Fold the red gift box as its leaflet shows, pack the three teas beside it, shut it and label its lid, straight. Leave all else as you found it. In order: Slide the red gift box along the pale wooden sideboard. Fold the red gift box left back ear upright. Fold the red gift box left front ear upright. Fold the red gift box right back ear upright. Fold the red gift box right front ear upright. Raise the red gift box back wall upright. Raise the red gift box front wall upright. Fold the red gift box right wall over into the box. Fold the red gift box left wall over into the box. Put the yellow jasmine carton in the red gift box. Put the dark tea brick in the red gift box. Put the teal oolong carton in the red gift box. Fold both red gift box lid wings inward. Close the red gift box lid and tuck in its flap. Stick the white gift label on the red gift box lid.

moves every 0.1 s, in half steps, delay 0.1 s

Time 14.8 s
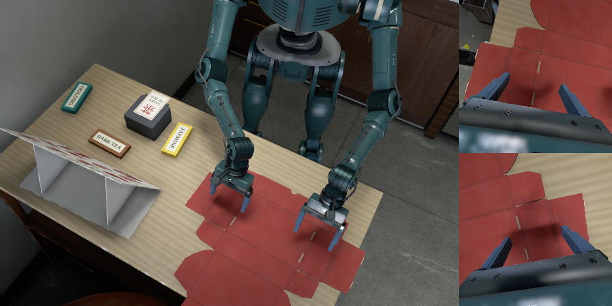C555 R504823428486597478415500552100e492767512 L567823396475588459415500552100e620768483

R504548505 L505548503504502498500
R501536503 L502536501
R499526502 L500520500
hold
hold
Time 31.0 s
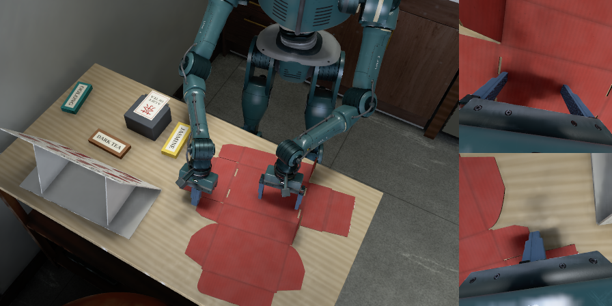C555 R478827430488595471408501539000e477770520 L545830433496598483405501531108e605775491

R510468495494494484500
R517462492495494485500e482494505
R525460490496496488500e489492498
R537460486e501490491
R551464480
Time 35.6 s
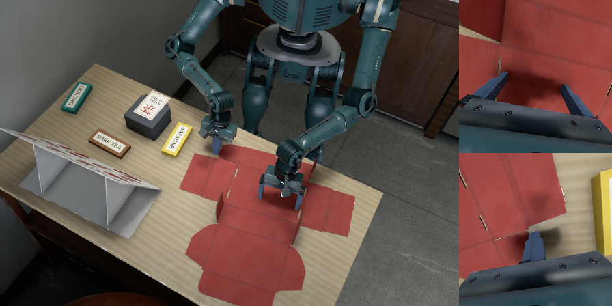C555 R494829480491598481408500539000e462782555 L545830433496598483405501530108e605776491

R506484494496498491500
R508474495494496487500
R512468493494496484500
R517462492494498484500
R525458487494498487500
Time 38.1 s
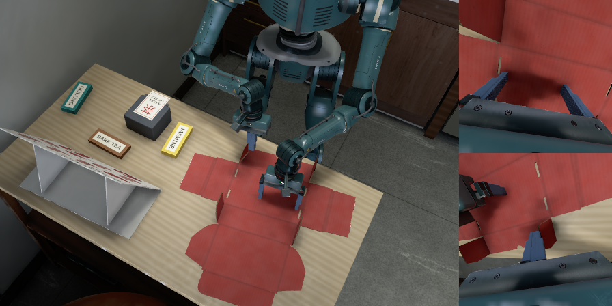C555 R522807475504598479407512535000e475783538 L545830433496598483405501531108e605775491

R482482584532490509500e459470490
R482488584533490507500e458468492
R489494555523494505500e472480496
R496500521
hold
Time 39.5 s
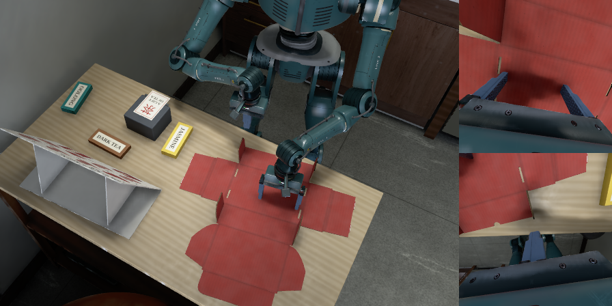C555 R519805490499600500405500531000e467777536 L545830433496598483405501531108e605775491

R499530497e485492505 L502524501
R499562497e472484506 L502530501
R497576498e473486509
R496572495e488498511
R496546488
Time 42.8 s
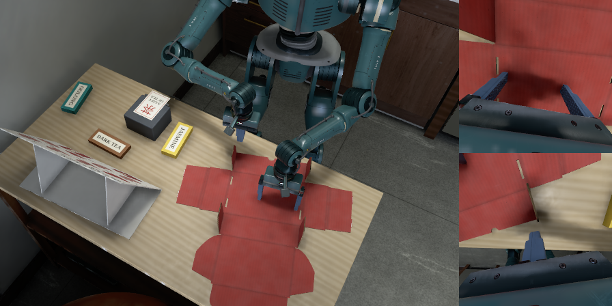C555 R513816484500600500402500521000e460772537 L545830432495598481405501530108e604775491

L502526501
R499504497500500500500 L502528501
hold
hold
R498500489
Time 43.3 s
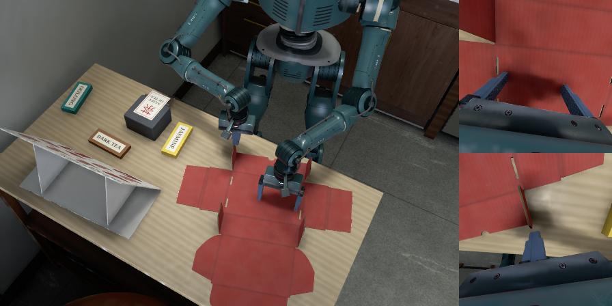C555 R511819484500600500402500518000e460772537 L545830432495598481405501530108e604775491

R496498481
R495500478
R496502483
R497500486
R497494486
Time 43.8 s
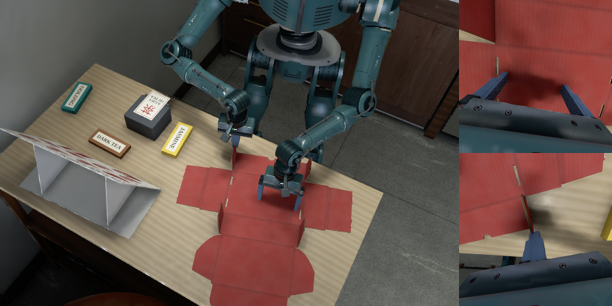C555 R510818481500600500402500518000e461772536 L545830432495598481405501530108e604775491

R496488481
R496486476
R495482471 L502528501
R493478462
R489476450
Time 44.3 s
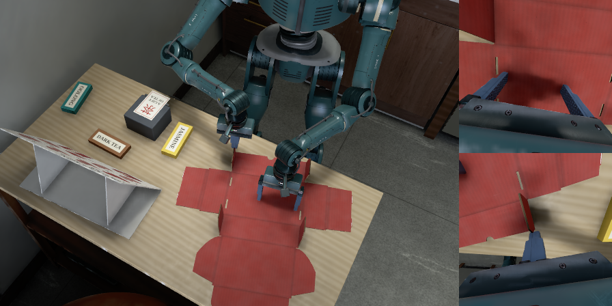C555 R509814476500600500402500518000e462770532 L544830432495598480405501530107e604775490

R488478440
R490486434
R488498433
R485514431
R484526433
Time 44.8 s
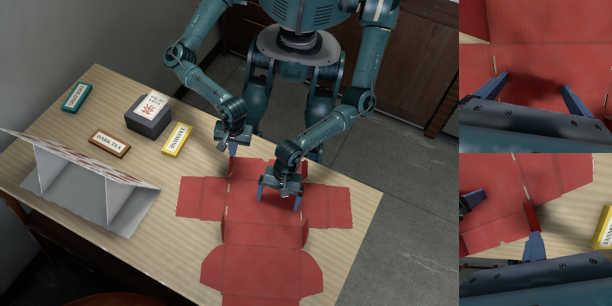C555 R507808463500600500402500518000e467765522 L544830432495598480405501530108e604775491

R486506451499500502500
R487480468498500503500
R487472454486500503500e497478486
R487480430473500504500e499480487
R484496417467500507500
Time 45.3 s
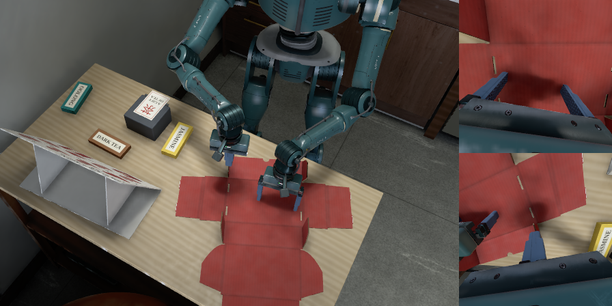C555 R505804451499600495402500518000e468761518 L544830432495598480405501530108e604775490

R485502412465500506500
R483504411465500506500
R481504410465498506500
R483504411465498506500
R482502413464500508500
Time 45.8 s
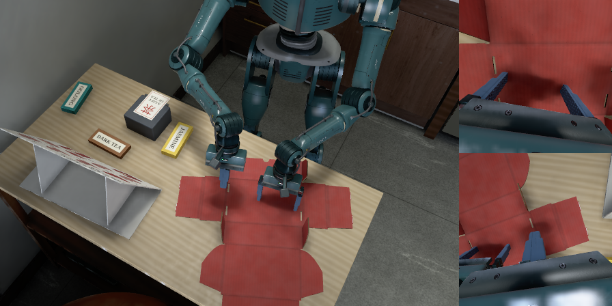C555 R500803427493593463402500518000e472759514 L544830432495598480405501530108e604775490

R484502414464500508500
R485504412465500506500
R485504412465500506500
R485504419466500505500
R491502447478500505500
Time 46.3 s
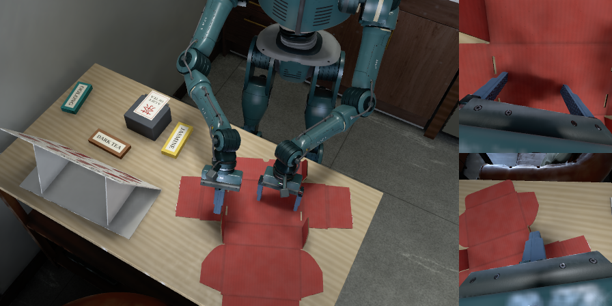C555 R496803405488576437402500518000e479759510 L544830432495598480405501530108e604775490

hold
R499502494497500501500
hold
hold
hold
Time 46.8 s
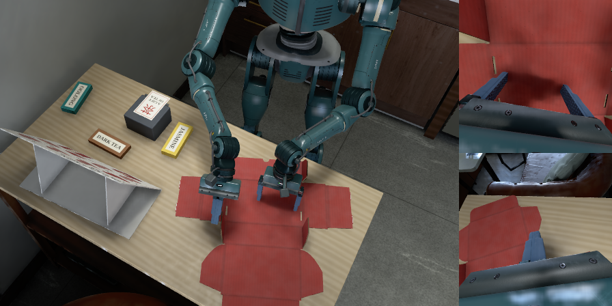C555 R495803401487572431402500518000e481759510 L544830432495598480405501530108e604775490

hold
hold
R498506496
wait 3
R499504502504502498500 L506526509503508499500
R497504505507504497500 L510526514503516499500
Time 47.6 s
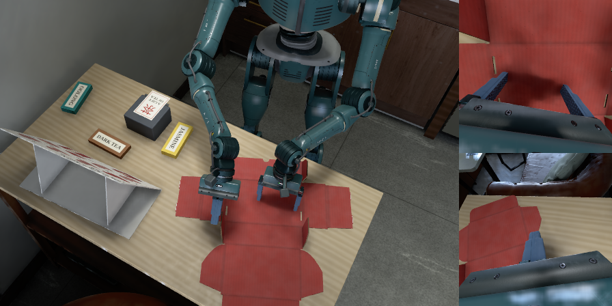C555 R495804401487572432402500519000e481759510 L544830432495598480405501531108e604775491

R497502508508506498500 L512526519502520497500
R496502510507506500500 L513524520502522497500
R498502511508506498500 L514524523503522495500
R495504511508506498500 L514522523503522495500
R497502508508506498500e498490496 L514522523503522495500
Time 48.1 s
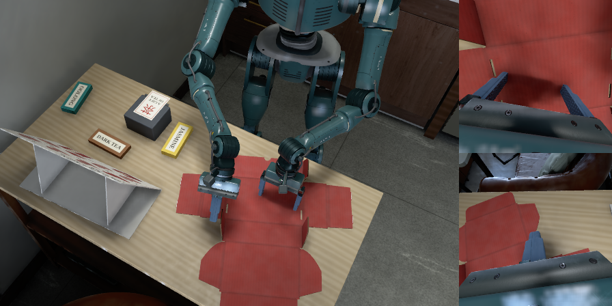C555 R494804404485577438403500524000e481758510 L545830435491598481412501547108e609777492

R498504511508506498500 L514520523503522492500
R496502510508506498500 L515520524503522492500
R496502510507506497500 L515520521501522491500
L513520517
R499502502502502501500
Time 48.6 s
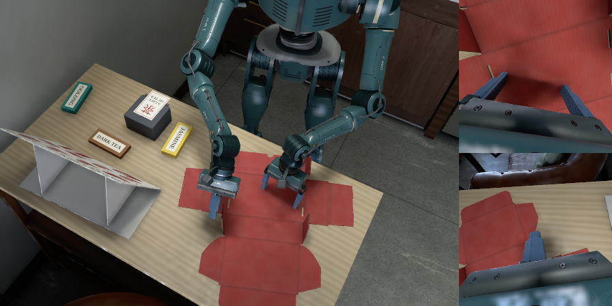C555 R493804406484581443404501528000e480757509 L546830438489598482420502560108e613778492

L509520508502504494500
hold
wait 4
R502500501
hold
hold
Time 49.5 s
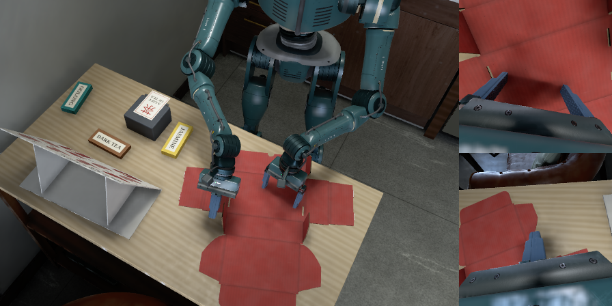C555 R494804407483581443404500529000e480757509 L546830439488598482420501560108e613778492

hold
R519518474497484501500 L507522504
R539538454494470501500 L505524503
R538560458494474501500 L502528501
R521570475497486501500 L500530500
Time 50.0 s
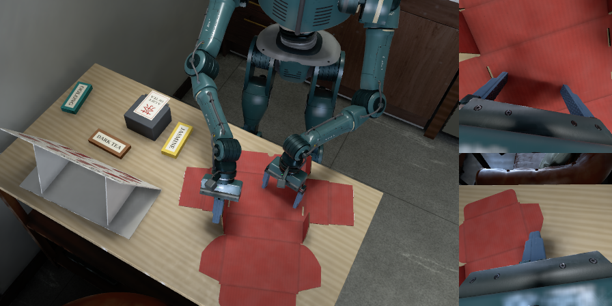C555 R498809401490579440401500516000e488756506 L546830439489598483420501560108e612778492

R508554488
hold
hold
hold
hold
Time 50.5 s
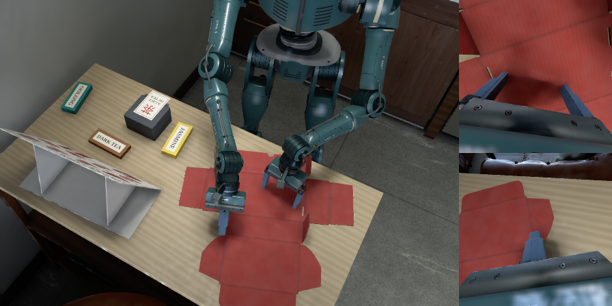C555 R500816399492579439401500513000e494757504 L546830439489598484421501561107e612778492

hold
R498508496
R496508495
hold
R499502497500498500500
hold
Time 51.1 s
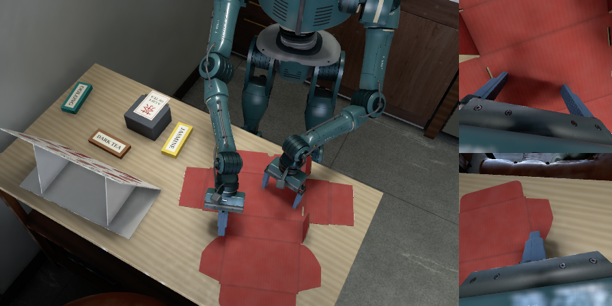C555 R500817399492579439401500513000e494756504 L546830439489598484421501561107e612778492

hold
R498506503
R498506511
R497506512
R500504507
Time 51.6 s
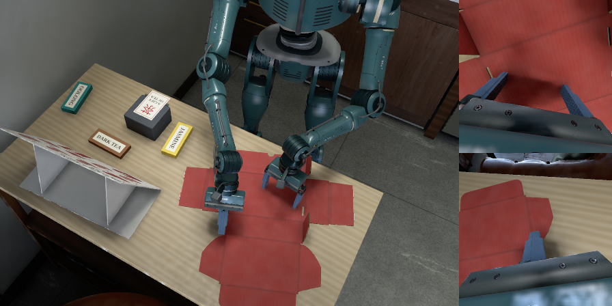C555 R500817401492578438401500512000e490759506 L546830439489598484421501561107e612778492

R501504510503500499500
R499502516506500499500
R498496525508500498500
R498492532511502498500
R500486538513502499500
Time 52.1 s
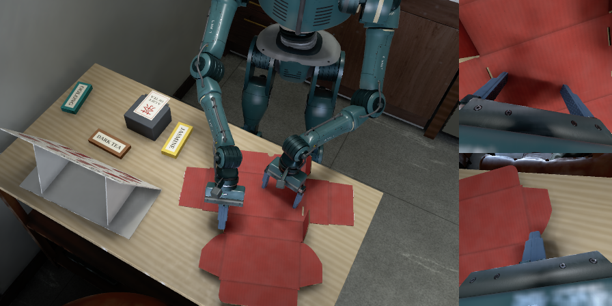C555 R500815404493580440401500512000e486760508 L546830439489598484421501561107e612778492

R503484547515500498500e459500516
R505484555518500497500
R505486560521500497500
R509498565524500496500
R509510565524500496500
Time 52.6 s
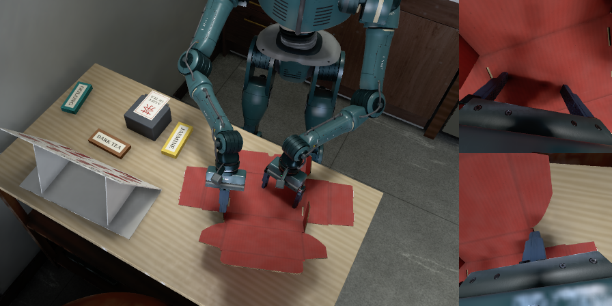C555 R501808417494587451401500512000e475760513 L546830439489598484421501561107e612778492

R509522565525502497500
R507530559524500496500
R504526538515500498500
hold
R499512502504500500500
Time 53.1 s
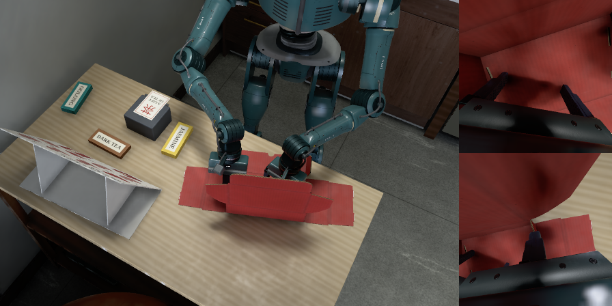C555 R503810431496593465401500512000e472763517 L546830439489598484421501561107e612778492

hold
hold
hold
L510486504499498494481
L515442507499498494462
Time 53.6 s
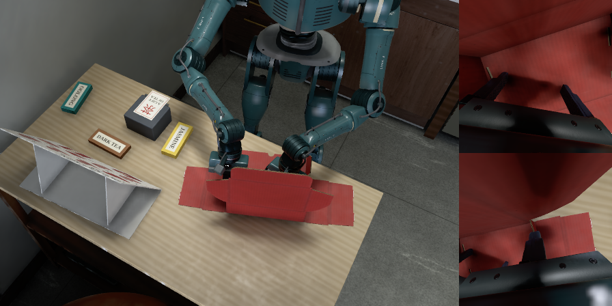C555 R503811431496594466401500512000e472763516 L546830439489598484421501561108e612778492

L516402505
R498510499 L519392507498502499460
L523408512499510497467
L528428520502522494500
L536460530505544492500
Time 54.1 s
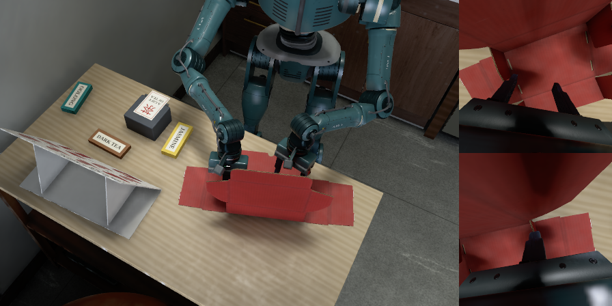C555 R503811431496594466401500512000e472762516 L552806442491598484425504566062e618774488

L541484536506562490500
L546500539508570488500
L547504542508572488500e554484494
L547506542508572488500e559472490
L547506542508572488500e558466487
